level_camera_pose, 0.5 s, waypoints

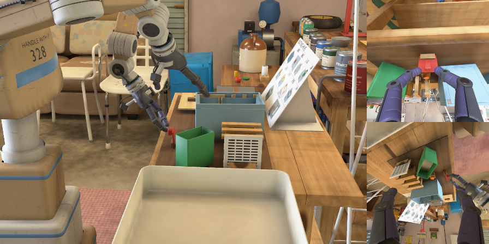R -8 344 1158, 26 84 48, -88 0 47, 126, tips 0 -74 146, 0 74 147. L -62 527 1362, 56 83 -4, 8 0 100, 27, tips 0 22 146, 0 -21 147. Base. Camera 608, 0 35 94, 100 0 0
R498586539526584548412500547126t500500500i500500500 L485632591556583496508500600027t500500500i500500500 B500500500

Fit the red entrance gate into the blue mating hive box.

R498586540526584548412500547126 L488636590556583496508500600027
